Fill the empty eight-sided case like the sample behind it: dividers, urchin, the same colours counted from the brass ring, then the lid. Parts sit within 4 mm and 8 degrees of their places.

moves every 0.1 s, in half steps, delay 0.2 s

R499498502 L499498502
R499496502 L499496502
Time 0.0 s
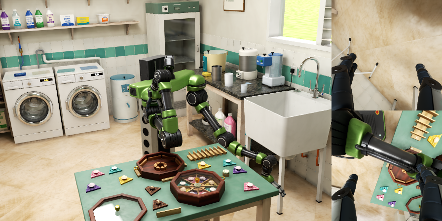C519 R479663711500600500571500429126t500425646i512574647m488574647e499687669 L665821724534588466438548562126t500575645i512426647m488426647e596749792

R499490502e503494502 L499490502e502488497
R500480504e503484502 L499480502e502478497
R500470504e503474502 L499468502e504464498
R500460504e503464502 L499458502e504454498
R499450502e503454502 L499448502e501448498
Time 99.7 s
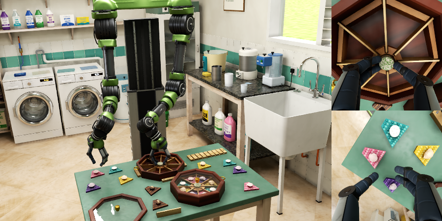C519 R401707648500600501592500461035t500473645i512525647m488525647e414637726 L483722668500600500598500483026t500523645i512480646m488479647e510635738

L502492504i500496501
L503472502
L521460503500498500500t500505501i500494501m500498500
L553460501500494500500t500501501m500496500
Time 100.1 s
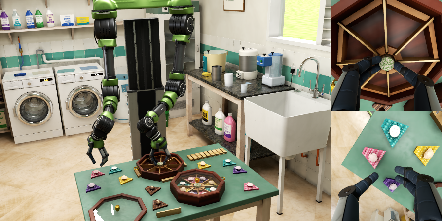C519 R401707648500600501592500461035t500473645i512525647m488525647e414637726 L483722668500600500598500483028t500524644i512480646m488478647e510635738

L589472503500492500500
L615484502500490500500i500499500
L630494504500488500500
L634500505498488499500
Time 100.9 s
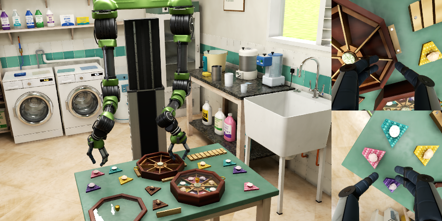C519 R401707648500600501592500461035t500473645i512525647m488525647e414637726 L512715668499600500600501492035t500527645i512474647m488474647e520637750

L616504503500490500500
L596508503500492500500
L568514503499494497500
L538516502499496497500
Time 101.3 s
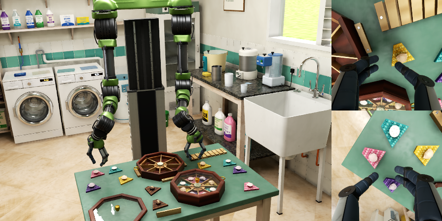C519 R401707648500600501592500461035t500473645i512525647m488525647e414637726 L534716669499600500600501499035t500527645i512474647m488474647e522638752

L516516500
L504512500
L501508503
hold
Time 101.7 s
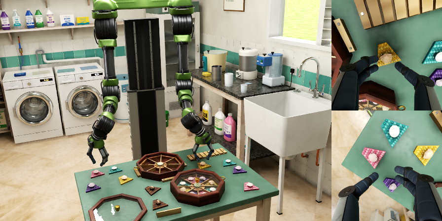C519 R401707648500600501592500461035t500473645i512525647m488525647e414637726 L543718669499600500600501501035t500527645i512474647m488474647e522638751

hold
hold
L501514503i500501500m500501500
L501528503t500496499i500503499m500503499
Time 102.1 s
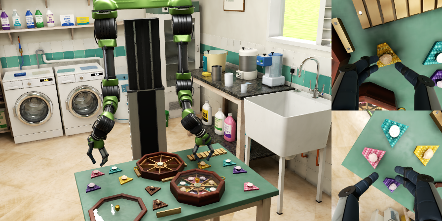C519 R401707648500600501592500461035t500473645i512525647m488525647e414637726 L543719669500600500600500502035t500527645i512474647m488474647e523637751

L501536503t500497500i500503500m500503500
L501534503t500497499i500503499m500503499
L499524502t500501500i500499500m500499500
L500514500t500497500i500502500m500502500
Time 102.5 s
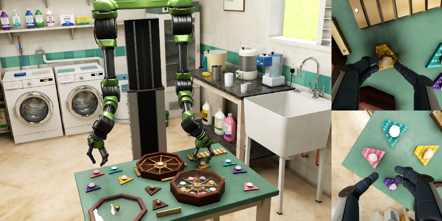C519 R401707648500600501592500461035t500473645i512525647m488525647e414637726 L543724669500600500600500502030t500524645i512476646m488477646e523637750

L500506500t500498501
Lt500497501i500504501m500504501
Lt500496500i500504500m500504500
Lt500495500i500505500m500505500
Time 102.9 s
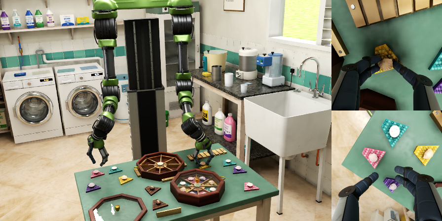C519 R401707648500600500592500461035t500473645i512525647m488525647e414637726 L543726669500600500600500502027t500522645i512478646m488478646e523637748

Lt500495500i500499500m500502500
Lt500498499i500502499
L500506504t500495498i500505498m500504498
Li500506498m500505498
L500500504
L500494504i500505499m500504499
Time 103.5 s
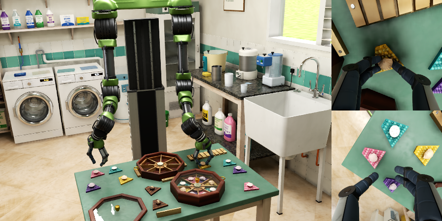C519 R401707648500600501592500461035t500473645i512525647m488525647e414637726 L543726669500600500600500502022t500519645i512479646m488481646e523637748

L500476504
L498456503
L484432500500510500500
L463420499500522500500
L427436494500544500500
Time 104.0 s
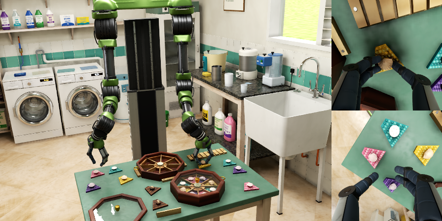C519 R401707648500600501592500461035t500473645i512525647m488525647e414637726 L543723669500600500600500502021t500519645i512480646m488481646e523637750

L396462492500562500500
L373488491500574500500
L365496488499580502500
L364500487499582502500
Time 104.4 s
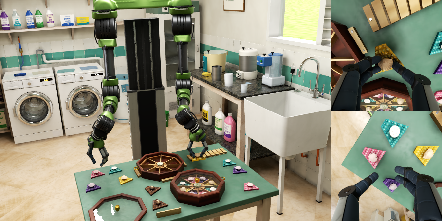C519 R401707648500600501592500461035t500473645i512525647m488525647e414637726 L533712668500600500598500480021t500519645i512480646m488481646e522638755

L364500487499582502500
L365500488499582502500
L364500490501582503500
L363500489501582503500
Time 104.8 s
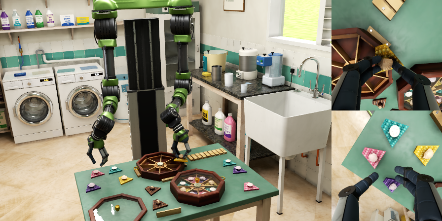C519 R401707648500600501592500461035t500473645i512525647m488525647e414637726 L510712665501600500578499438021t500519645i512480646m488481646e522638757

L364498487499582502500
L366500487499580502500
L373502488499576502500
L390510489499564502500
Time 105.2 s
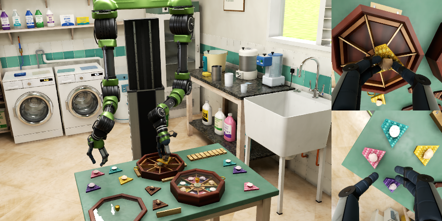C519 R401707648500600501592500461035t500473645i512525647m488525647e414637726 L489712663500600500546500411021t500519645i512480646m488481646e520638753

L416518493499550502500
L449524496501530503500
L475524499
L493518500
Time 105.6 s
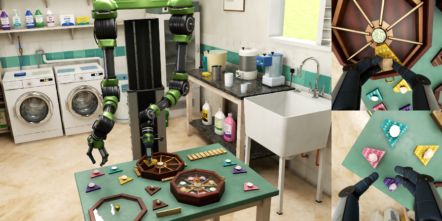C519 R401707648500600501592500461035t500473645i512525647m488525647e414637726 L467713661501600500502500400021t500519645i512480646m488481646e515637747

L501512503499502502500
hold
hold
L502500501
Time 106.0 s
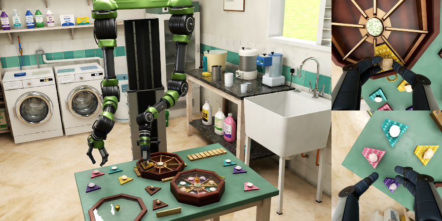C519 R401707648500600501592500461035t500473645i512525647m488525647e414637726 L464717660500600500495500400021t500519645i512480646m488481646e513637745

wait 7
L502500504
L502502504500498500500
L502506504
L501510503
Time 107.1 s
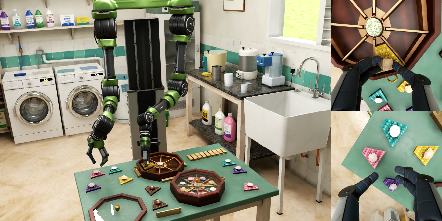C519 R401707648500600501592500461035t500473645i512525647m488525647e414637726 L464717660500600500495500400021t500519645i512480646m488481646e514637745

L501512503
L502514504
L502516504
L502516504
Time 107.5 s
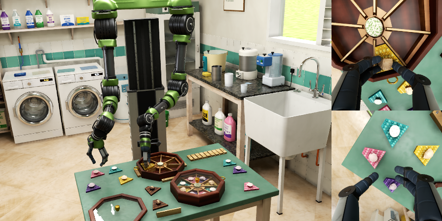C519 R401707648500600501592500461035t500473645i512525647m488525647e414637726 L464719661500600500496500400021t500519645i512480646m488481646e513636745

L503518502
L503516502
L502510501
hold
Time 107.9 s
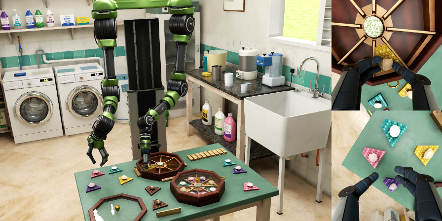C519 R401707648500600501592500461035t500473645i512525647m488525647e414637726 L464722661500600500496500400021t500519645i512480646m488481646e513636745

L501502503
L501500503
hold
hold
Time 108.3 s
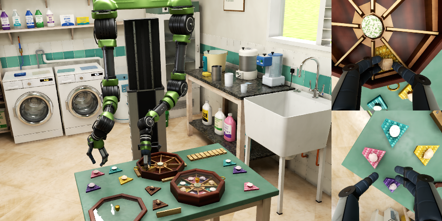C519 R401707648500600501592500461035t500473645i512525647m488525647e414637726 L464724661500600500495500400021t500519645i512480646m488481646e513636744

Lt500497500i500502500m500502500
Lt500499500i500499500m500499500
Lt500501500i500498500m500498500
Lt500503500i500497500m500497500
Li500497500
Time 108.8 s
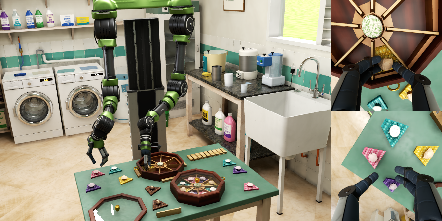C519 R401707648500600501592500461035t500473645i512525647m488525647e414637726 L464724661500600500495500400023t500520646i512480646m488481646e513636744

hold
Li500497500m500498500
Lt500500499m500498500
L501490503i500496501
L501472503m500497500
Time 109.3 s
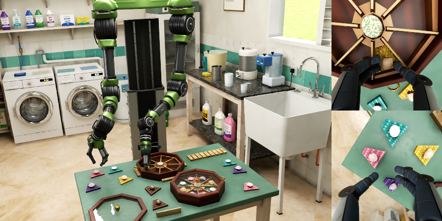C519 R401707648500600501592500461035t500473645i512525647m488525647e414637726 L464724661500600500495500400027t500523646i512479646m488479646e513636744

L516456505500494500500t500504500i500493501m500495500
L544452507500486500500i500497500
L580462510500472500500i500499500m500498501
L609478513500462500500
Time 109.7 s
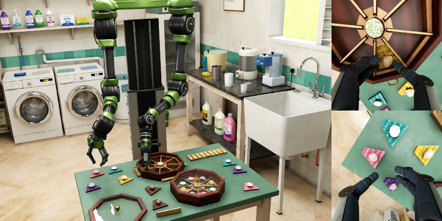C519 R401707648500600501592500461035t500473645i512525647m488525647e414637726 L466719661500600500497500400033t500525645i512474646m488476646e514637745

L625490516500456500500
L633498515500454500500
L633500515499452497500
L633500515499452497500
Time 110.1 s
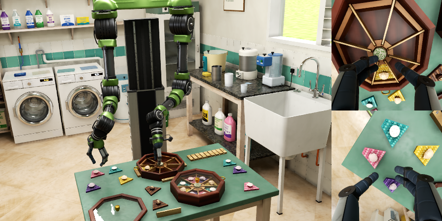C519 R401707648500600501592500461035t500473645i512525647m488525647e414637726 L484715663499600500519500402035t500527645i512474646m488474647e520638753

L632500517499452497500
L632500517500452500500
L633500518501452498500
L634498516501452498500
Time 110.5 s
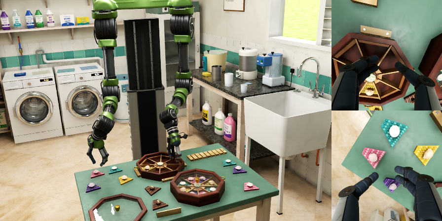C519 R401707648500600501592500461035t500473645i512525647m488525647e414637726 L506715666499600500546500411035t500527645i512474646m488474647e523638760

L634500516499452497500
L633500515499452497500
L633500515499452497500
L633500515501452498500
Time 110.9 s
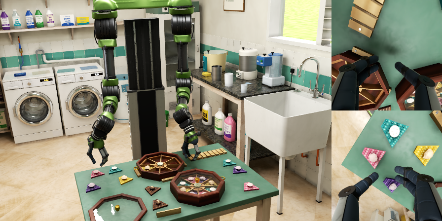C519 R401707648500600501592500461035t500473645i512525647m488525647e414637726 L529715668499600500569501428035t500527645i512474646m488474647e523637764

L633500515501452498500
L634500513501454498500
L633498515499454497500
L629498513499454497500
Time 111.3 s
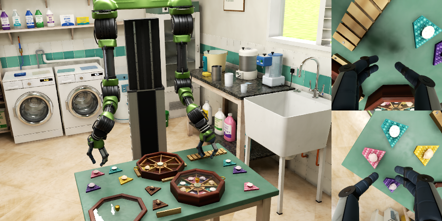C519 R401707648500600501592500461035t500473645i512525647m488525647e414637726 L552716671499600500587501450035t500527645i512474646m488474647e521638762

L615502514501458498500
L596508510501466498500
L569512508501476498500
L539516504
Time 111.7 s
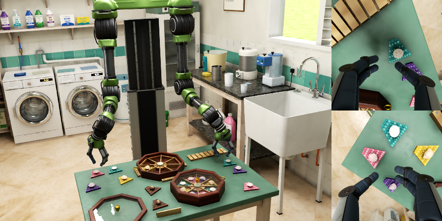C519 R401707648500600501592500461035t500473645i512525647m488525647e414637726 L571716673499600500596501472035t500527645i512474646m488474647e523638756

L517516503
L503512502
L499506502
hold
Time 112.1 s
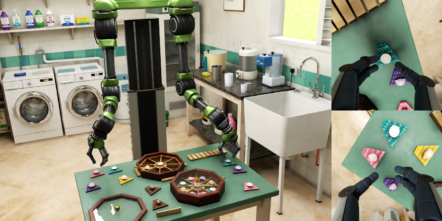C519 R401707648500600501592500461035t500473645i512525647m488525647e414637726 L580719674500600500598500482035t500527645i512474646m488474647e525637751

hold
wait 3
L499500502
hold
hold
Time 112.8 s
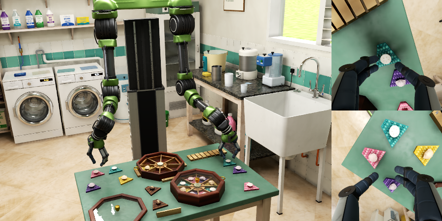C519 R401707648500600501592500461035t500473645i512525647m488525647e414637726 L580719674500600500598500482035t500527645i512474646m488474647e526637751

L497514501500498500500m500502499
L497528501t500496500i500503500m500504499
L497536501t500500501i500501500m500501500
L499534502t500497500i500503500m500503500
L499524502t500499500m500500501
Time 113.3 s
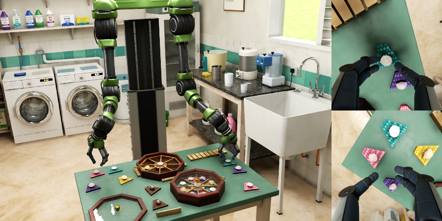C519 R401707648500600501592500461035t500473645i512525647m488525647e414637726 L579722674500600500598500483032t500525645i512475646m488477646e526637750

L501514503t500497499m500502500
L499506502t500497500i500503500m500503500
Lt500496500i500504500m500505500
Li500504500
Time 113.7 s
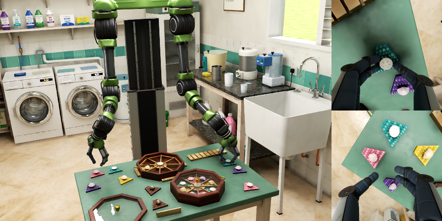C519 R401707648500600500592500461035t500473645i512525647m488525647e414637726 L579726674500600500598500483029t500523645i512477646m488478646e527637748

Lt500501500i500504500m500505500
Li500499500m500504500
Lt500498500i500501500m500501500
Lt500494498i500503499m500503499
Lt500493498i500504499
L500500504
L500494504t500495499
L500476504
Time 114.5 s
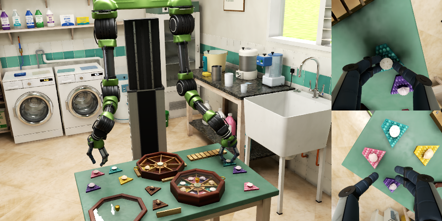C519 R401707648500600501592500461035t500473645i512525647m488525647e414637726 L579726673500600500598500483022t500521645i512480646m488482646e527637748

L499456502500498500500
L492428498498492499500
L478412490498478499500
L446426473500448500500
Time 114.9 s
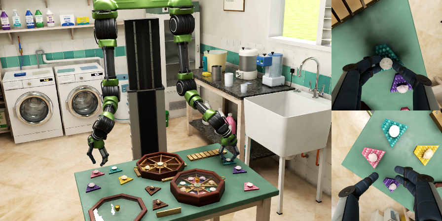C519 R401707648500600501592500461035t500473645i512525647m488525647e414637726 L579723674500600500599500483022t500520645i512480646m488482646e526637750

L416454458501416503500
L393480444502394501500
L385492435500384500500
L383494427497380501500
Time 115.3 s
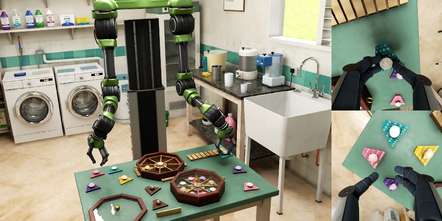C519 R401707648500600500592500461035t500473645i512525647m488525647e414637726 L574712671500600500600500501022t500520645i512480646m488482646e526637748

L384494421492378502500
L384494418491378504500
L383494422491380507500
L381496435495380509500
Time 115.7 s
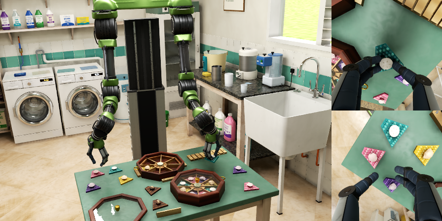C519 R401707648500600501592500461035t500473645i512525647m488525647e414637726 L555710659500600498577501563022t500520645i512480646m488482646e527634730

L379496450498380511500
L379498478503378511500
L378498503506378510500
L380502534509378508500
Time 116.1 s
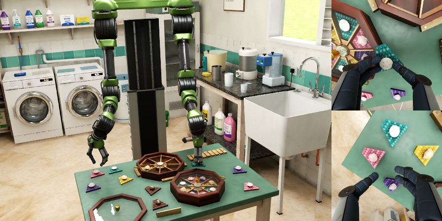C519 R401707648500600501592500461035t500473645i512525647m488525647e414637726 L532710645501600492509507599022t500520645i512480646m488482646e525627715

L382502556512380507500
L382502570508380507500
L382500575504380505500
L384500576501378505500
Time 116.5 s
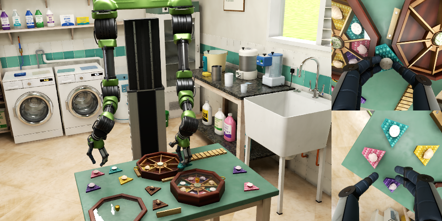C519 R401707648500600501592500461035t500473645i512525647m488525647e414637726 L512710648502600497442503581022t500520645i512480646m488482646e522629718

L382498575500378504500
L383498573500378504500
L384498571498380503500
L391502568498388503500
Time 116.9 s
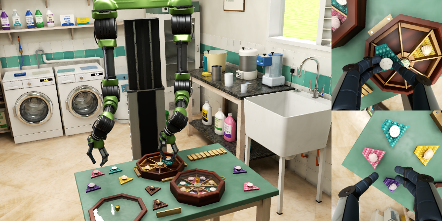C519 R401707648500600501592500461035t500473645i512525647m488525647e414637726 L495710658502600500406502533022t500520645i512480646m488482646e520636739

L398502563498396503500
L414514552498414503500
L434528538497434505500
L460534525498460503500
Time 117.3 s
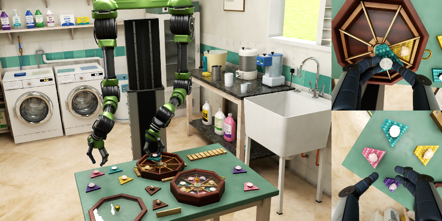C519 R401707648500600501592500461035t500473645i512525647m488525647e414637726 L473710671502600501409502459022t500520645i512480646m488482646e522638756

L480530514498480503500
L494522506
L499514502
hold
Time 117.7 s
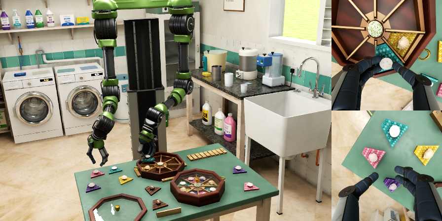C519 R401707648500600501592500461035t500473645i512525647m488525647e414637726 L464715676500600500425500434022t500520645i512480646m488482646e523638758

L501502503
L501500503
hold
hold
L500500504500498500500
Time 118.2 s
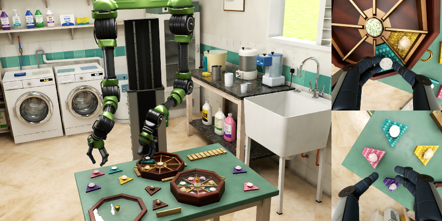C519 R401707648500600501592500461035t500473645i512525647m488525647e414637726 L464717676499600500426500433022t500520645i512480646m488482646e523638758

L500502504
L500508507
L500514504
L501516503
L503514499
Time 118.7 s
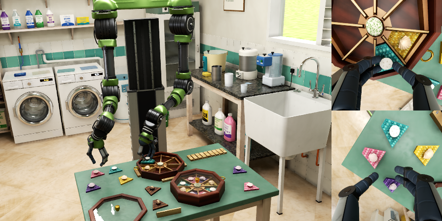C519 R401707648500600501592500461035t500473645i512525647m488525647e414637726 L464718676500600500426500433022t500520645i512480646m488482646e523638758

L504514500
L503516502
L501516503
L501514503
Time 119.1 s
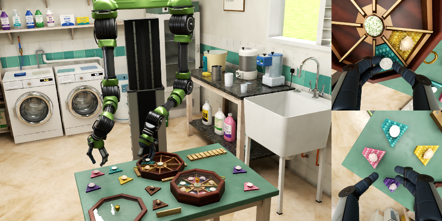C519 R401707648500600501592500461035t500473645i512525647m488525647e414637726 L464721676500600500426500433022t500520645i512480646m488482646e522638757

hold
hold
hold
hold
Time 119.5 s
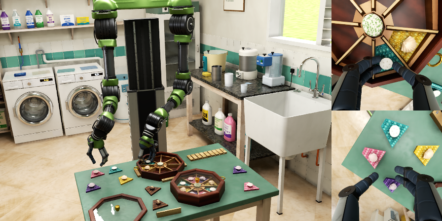C519 R401707648500600501592500461035t500473645i512525647m488525647e414637726 L465723676500600500426500433022t500520645i512480646m488482646e522638757

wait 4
L502500501t500498499i500502499m500502499
Lt500499500i500500501m500501500
Lt500501500i500498500m500498500
Lt500503500i500497500m500497500
Li500497500m500497500
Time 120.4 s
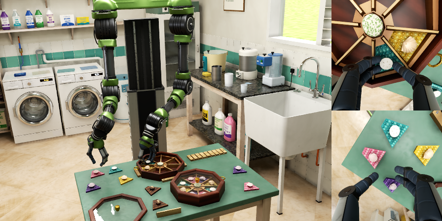C519 R401707648500600501592500461035t500473645i512525647m488525647e414637726 L465723676500600500426500433023t500521645i512480646m488482646e522638757

hold
Li500497500
Li500496500
L502488504t500499500
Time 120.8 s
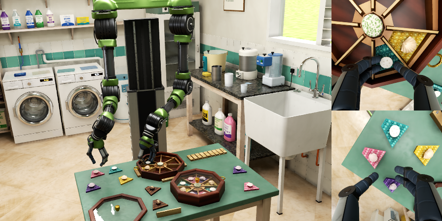C519 R401707648500600501592500461035t500473645i512525647m488525647e414637726 L465723676500600500426500433028t500524645i512479646m488479646e522638756

L502470504i500496501
L519456499500514500500t500502500i500494501m500497500
L545454494501540498500i500498500m500496500
L575464486501570498500t500503500m500496500
L596480482500594500500i500501500
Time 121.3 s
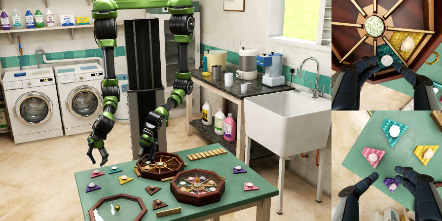C519 R401707648500600501592500461035t500473645i512525647m488525647e414637726 L465720676500600500425500434030t500524645i512475646m488478646e523638758

L610492479499608502500
L617496474499616502500
L622496470497622501500
L624496462494624499500
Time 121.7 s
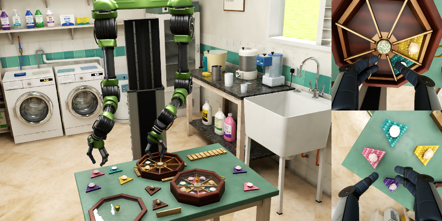C519 R401707648500600501592500461035t500473645i512525647m488525647e414637726 L480715674501600501403501476035t500526645i512474646m488474646e522638758

L627496454488626497500
L628496448487626495500
L630496449485624489500
L633496451489624484500
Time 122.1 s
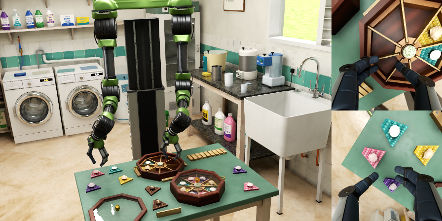C519 R401707648500600501592500461035t500473645i512525647m488525647e414637726 L501715667499600496411501546035t500527645i512474646m488474646e522637745

L635496459492624482500
L637498472499624481500
L636500485507624481500
L635502496510626483500
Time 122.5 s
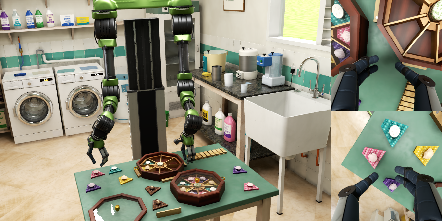C519 R401707648500600501592500461035t500473645i512525647m488525647e414637726 L523715659499599488464511593035t500527645i512474646m488474646e524634732

L632502501513626487500
L627502505515626490500
L627502500514626492500
L628500492509628493500
